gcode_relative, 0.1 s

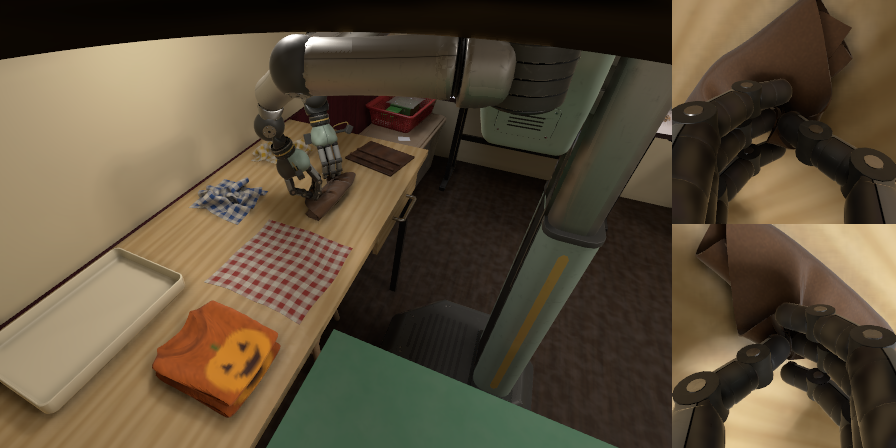R 526 -59 824, -34 22 -91, -62 68 39, 0, tips 0 -5 143, 23 4 145, 0 12 147, -23 3 144. L 529 68 825, -35 -22 -91, 67 63 -41, 0, tips 0 5 142, 23 -4 144, 0 -12 147, -23 -4 145. Base. Camera 92 842 1446, 32 -70 -64, -91 -42 1

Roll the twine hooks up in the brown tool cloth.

T1 G91 G1 X1.5 Y0.0 Z-1.0 A0.2 B-0.1 C0.2 S0.0
T2 G91 G1 X1.0 Y-0.4 Z-1.2 A-0.1 B-0.4 C-0.3 S0.5
